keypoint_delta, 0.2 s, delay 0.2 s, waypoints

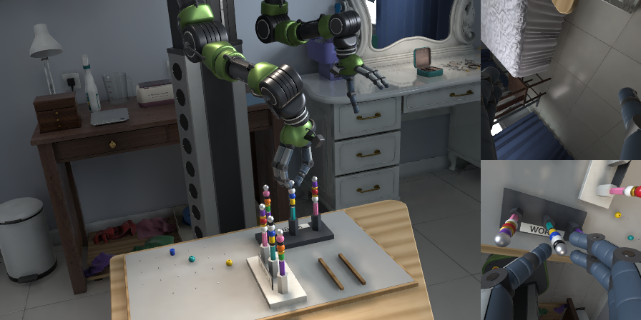R 80 499 1107, -19 97 -14, -78 -24 -58, 19, tips 0 -19 146, 12 18 147, -12 17 147. L 358 424 1516, 38 76 -53, -40 65 64, 126, tips 0 75 145, 12 -74 147, -12 -74 147. Base. Camera 670, -3 37 93, 100 9 0

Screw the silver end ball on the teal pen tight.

R483500510511499496553500468t500500500i500500500m500500500 L500500501499500499500500499 B500500500
